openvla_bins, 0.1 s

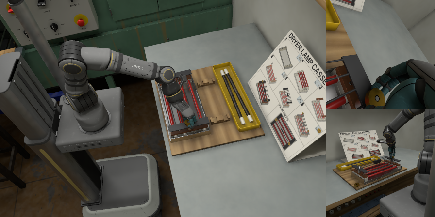R 98 51 1114, 12 60 79, 57 61 -55, 22, tips 13 23 104, 21 57 105, 5 58 105. Base. Camera 1009, -13 -62 -78

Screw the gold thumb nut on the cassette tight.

128 128 128 134 154 161 20 128 128 128 128 128 128 128 128 128 128 128 128
